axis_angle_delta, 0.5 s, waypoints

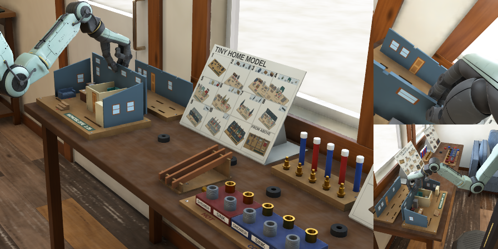R 233 598 144, 5 10 -99, 51 85 11, 0, tips 19 46 148, 31 66 150, 8 66 150, -14 51 67. Base. Camera 1340 -1194 721, -39 85 -36, 91 42 2

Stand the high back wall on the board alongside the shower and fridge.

position: -0.2 -0.1 -0.2; gripper: 0.0; thumb: 0.2 2.0 -0.8; index: -0.2 -1.0 -0.4; middle: -0.1 -0.9 -0.4; ring: 0.0 0.0 0.0
